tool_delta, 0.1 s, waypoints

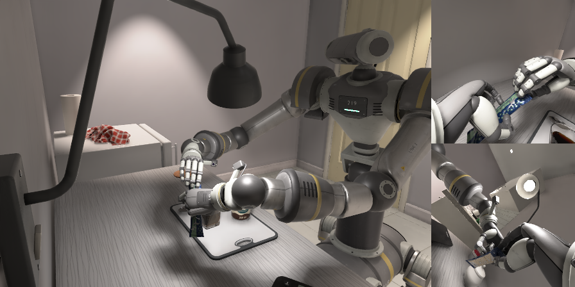R -55 332 734, -3 65 -76, 17 -74 -65, 10, tips 13 29 105, 18 52 105, 3 50 105, -10 50 102, -24 52 92. L -54 366 700, -17 66 73, 99 13 11, 12, tips 15 -22 91, 14 -55 92, 6 -38 52, -8 -36 47, -18 -35 43. Camera 534, 0 28 96, 100 0 0

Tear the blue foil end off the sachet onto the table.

R500501499500500500491t500508500i500494500m500492500r500493500l501492500 L500499500500500500488t500491496i502512494m500500500r500500500l500500500
